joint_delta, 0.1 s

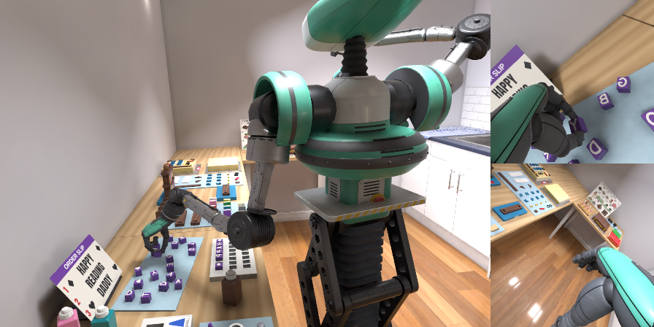R joints -3 124 28 121 105 -62 48, 414 -241 526, 0 0 -100, 100 0 0, 96, tips 15 -12 123, 21 106 124, 4 106 125, -13 107 122, -28 104 102. L joints -10 12 27 100 -14 -73 55, 327 536 60, 0 0 -100, -25 -97 0, 9, tips 15 -29 124, 16 -63 125, 7 -44 68, -10 -40 60, -21 -40 54. Torso joints 455. Base. Camera -696 509 606, 93 -28 -25, -30 -95 -5

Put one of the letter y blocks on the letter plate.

R501499500500500499499500 L435500463589503455548491t501489497i501510497m500500497r500500497l500500499 B500500500
